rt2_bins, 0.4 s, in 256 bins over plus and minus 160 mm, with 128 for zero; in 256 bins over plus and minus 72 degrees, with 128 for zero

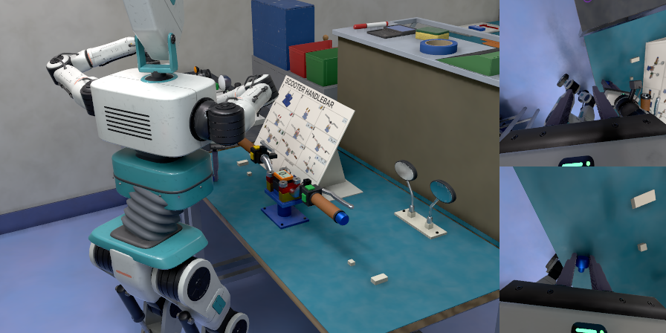R 395 124 17, 0 0 -100, 50 -86 0, 30. L 351 288 248, -6 -17 -98, 79 -61 6, 49. Base. Camera -1082 -1135 930, 73 54 -41, 57 -82 -5

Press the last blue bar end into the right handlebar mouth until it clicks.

0 128 128 157 128 128 128 255 128 128 128 128 128 128 158 128 128 128
